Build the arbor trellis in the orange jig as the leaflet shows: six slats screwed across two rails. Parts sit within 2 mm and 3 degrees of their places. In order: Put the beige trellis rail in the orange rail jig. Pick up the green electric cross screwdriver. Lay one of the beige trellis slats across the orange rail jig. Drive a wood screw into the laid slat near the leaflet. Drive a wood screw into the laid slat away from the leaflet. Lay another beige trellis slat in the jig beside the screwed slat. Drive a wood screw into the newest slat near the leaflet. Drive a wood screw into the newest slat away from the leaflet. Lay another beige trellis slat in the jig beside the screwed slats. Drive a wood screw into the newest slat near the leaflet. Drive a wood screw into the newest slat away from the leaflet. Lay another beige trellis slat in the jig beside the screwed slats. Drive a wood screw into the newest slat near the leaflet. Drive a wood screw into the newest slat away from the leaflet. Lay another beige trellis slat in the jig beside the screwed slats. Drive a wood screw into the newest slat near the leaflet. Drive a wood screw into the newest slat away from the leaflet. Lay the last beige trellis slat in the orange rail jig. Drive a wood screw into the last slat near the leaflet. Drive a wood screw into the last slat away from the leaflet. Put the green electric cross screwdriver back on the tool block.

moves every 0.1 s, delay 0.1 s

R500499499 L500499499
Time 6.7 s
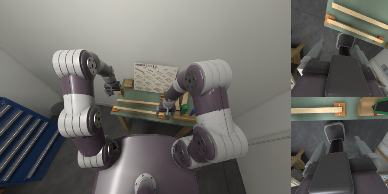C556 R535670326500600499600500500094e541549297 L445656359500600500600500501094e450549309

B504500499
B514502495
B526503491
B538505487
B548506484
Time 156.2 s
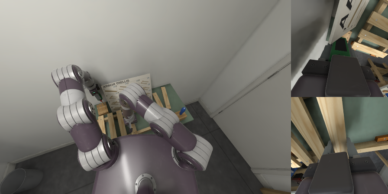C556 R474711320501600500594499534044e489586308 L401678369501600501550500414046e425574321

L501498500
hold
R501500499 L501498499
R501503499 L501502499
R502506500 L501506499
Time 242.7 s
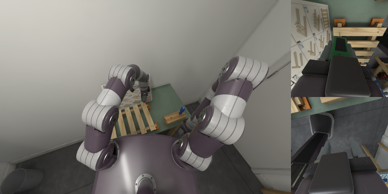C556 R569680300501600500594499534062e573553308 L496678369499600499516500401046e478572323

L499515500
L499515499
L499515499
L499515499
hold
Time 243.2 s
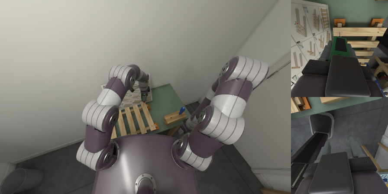C556 R569680300501600500594499534062e573553308 L496678369499600499517500401046e479572323

L499500502500500500500
hold
hold
hold
L499500499
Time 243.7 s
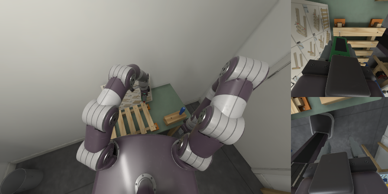C556 R569680299501600500594499534062e572553306 L496678368499600497518498402046e478572322

hold
L498493500
L496484499
L484482495501499500500
L470485488500498500500
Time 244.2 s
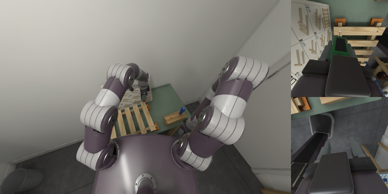C556 R569680299501600500594499534062e572553306 L494674368499600499517500401046e477570320

L457491484500498500500
L450495483501498501500
L447496485501497501500
L446497486500497501500
L446497488500498501500
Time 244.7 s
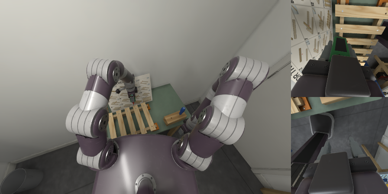C556 R569680299501600500594499534062e573553307 L471671361499600501521501402046e465561316

L445497490500498501500
L444497492501497501500
L444497494501497501500
L444497496501497501500
L445497499
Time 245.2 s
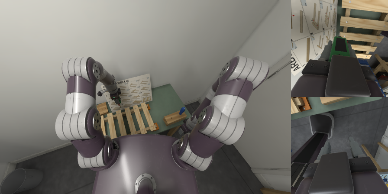C556 R569680299501600500594499534062e573553307 L441670356499600502526502403046e449557313

L445497501501498501500
L444498503501497501500
L445499506501497501500
L445500509501497501500
L446502513
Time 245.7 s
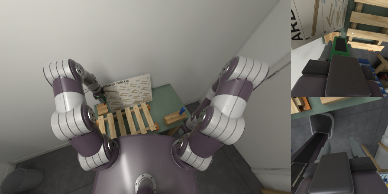C556 R569680299501600500594499534062e573553307 L412670358499600503530503405046e434560312

L447504516501498501500
L451508518501497501500
L457511518
L469513515501499501500
L482514510
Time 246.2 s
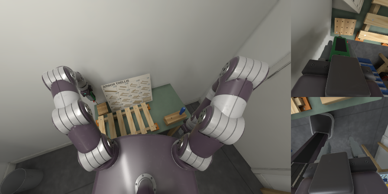C556 R569680299501600500594499534062e573553306 L387675366499600503534504406046e419573317

L492509505
hold
L501498500
hold
hold
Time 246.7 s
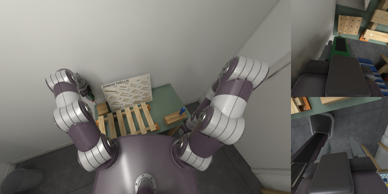C556 R569680299501600500594499534062e573553306 L383679368498600504534505406046e416579320

hold
hold
L502498498
hold
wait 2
L500501498
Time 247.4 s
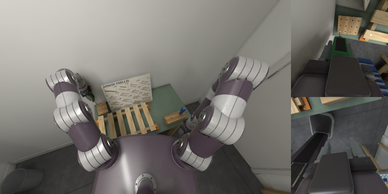C556 R569680299501600500594499534062e573553306 L384679368498600504534504406046e416579320

L500504498
L501505498
L501504498
L501503498
L501503499
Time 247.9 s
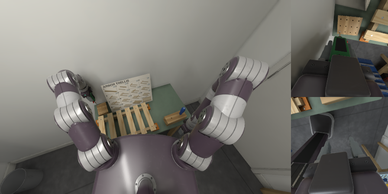C556 R569680299501600500594499534062e573553306 L384682368498600504534504406046e416580320

L501503499
L501504499
hold
hold
L500504499
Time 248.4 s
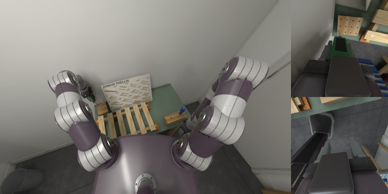C556 R569680299501600500594499534062e573553307 L383683368498600504534505406046e415581321

L500501498
L501492498
L501482498
L500472499
L502469498
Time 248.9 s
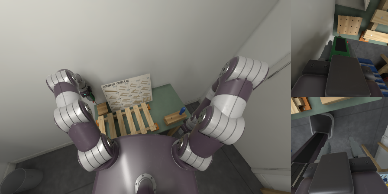C556 R569680299501600500594499534062e573553306 L384679367498600504534505406046e416579319

L507472496
L514476494
L527482488500501500500
L539487483500502499500
L547491480499502499500
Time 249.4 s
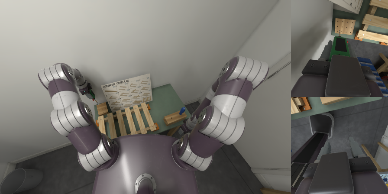C556 R569680299501600500594499534062e573553306 L392667364498600505533505406046e422568315

L550493479499502499500
L550495479499502499500
L549496479499503499500
L550497479
L550497479498502499500
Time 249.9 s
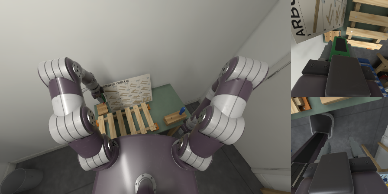C556 R569680299501600500594499534062e573553307 L418665355498600504529504404046e435556309

L550497479498502499500
L550497479499503499500
L550498479
L550498480499502499500
L550497480499502499500
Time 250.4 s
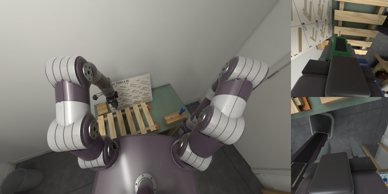C556 R569680299501600500594499534062e573553307 L445664345498600503525503403046e449550303

L549497480499503499500
L550497480
L549498480499502498500
L549498480499502498500
L549497480499502498500
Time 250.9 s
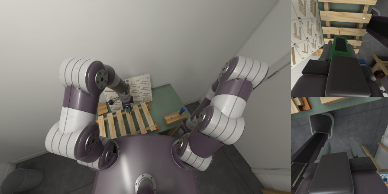C556 R569680299501600500594499534062e573553307 L472664335499600502521502402046e462547297

L549497480499502499500
L550497480499502499500
L550498480
L548498481
L545500481
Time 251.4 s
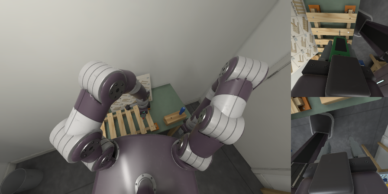C556 R569680299501600500594499534062e572553307 L498663326499600501518501402046e475548292

L540503484
L529507488
L518508492
L508505496
hold
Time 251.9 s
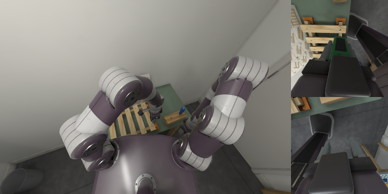C556 R569680299501600500594499534062e572553307 L514666319499600501518501402046e485551291

hold
hold
hold
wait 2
L498499499
hold
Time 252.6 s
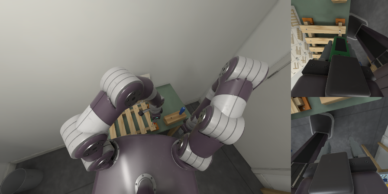C556 R569680299501600500594499534062e572553307 L515666320500600501518501402046e486551291

L498498499
hold
hold
L499500499
L499502498
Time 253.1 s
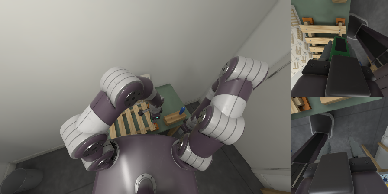C556 R569680299501600500594499534062e572553307 L514667320500600501518501402046e486551291

L499503497
L498504497
L498504498
L499504499
L499504499
